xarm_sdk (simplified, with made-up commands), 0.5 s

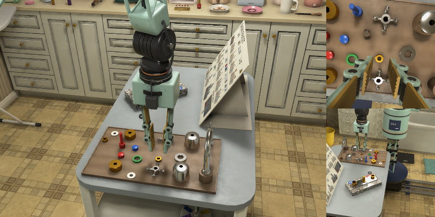R 640 -246 82, -1 0 -100, 0 -100 0, 33. Base. Camera -140 -466 765, 80 21 -56, 23 -97 -3
arm.set_servo_cartesian([639.5, -246.5, 81.8, -180.0, 0.4, -0.2])
arm.set_gripper_position(161)
base.move(0.0, 0.0, 0.0)

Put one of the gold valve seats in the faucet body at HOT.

arm.set_servo_cartesian([640.3, -242.3, 46.1, -179.8, -0.6, 0.3])
